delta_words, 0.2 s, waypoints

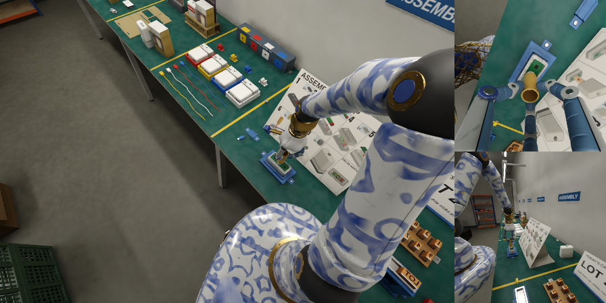R 215 666 347, -2 100 -2, 76 3 65, 23, tips 0 -20 146, 17 10 146, -17 10 146. Base. Camera 787, 0 88 47, 100 0 0

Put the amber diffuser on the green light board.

R down 6 near 1 tipaway 0 close 15t500508497i490494495m510495496 B500500500
